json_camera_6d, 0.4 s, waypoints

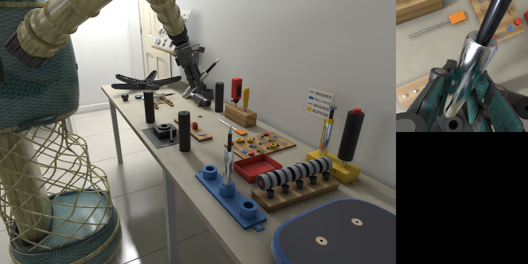R -8 -222 1216, 35 88 34, -19 42 -89, 27. Base. Camera 561, 0 -91 -42
{"arm": {"position": [-0.008, -0.222, 1.216], "rotation": [0.919, -0.247, -0.308, -0.187, 0.416, -0.890], "gripper": 0.027}, "base": [0.000, 0.000, 0.000]}

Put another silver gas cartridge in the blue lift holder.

{"arm": {"position": [0.024, -0.182, 1.076], "rotation": [0.718, -0.427, -0.549, -0.410, 0.378, -0.830], "gripper": 0.000}, "base": [0.000, 0.000, 0.000]}
